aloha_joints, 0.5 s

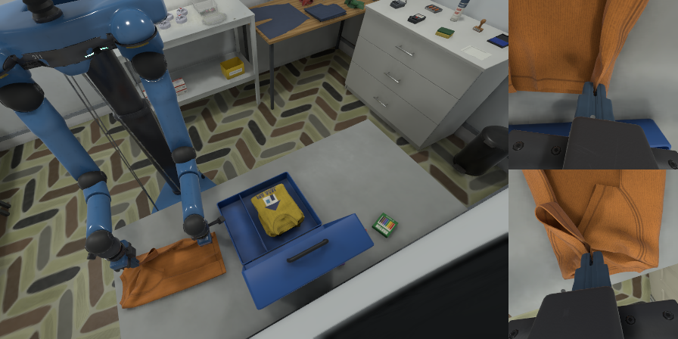R joints -14 23 82 -2 -100 -77, 583 -97 885, 10 0 -99, 99 0 10, 2. L joints -2 24 71 1 -102 -88, 555 198 831, -13 -1 -99, -99 -1 13, 3. Torso joints 712. Base. Camera 938 368 1823, -54 11 -83, 30 95 -8
[-0.034, 0.426, 1.237, 0.009, -1.788, -1.529, 0.03, -0.244, 0.410, 1.434, -0.026, -1.742, -1.337, 0.02, 0.712, 0.000, 0.000, 0.000]

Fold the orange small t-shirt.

[-0.033, 0.586, 0.908, 0.010, -1.716, -1.531, 0.00, -0.216, 0.598, 0.981, -0.013, -1.506, -1.359, 0.00, 0.712, 0.000, 0.000, 0.000]
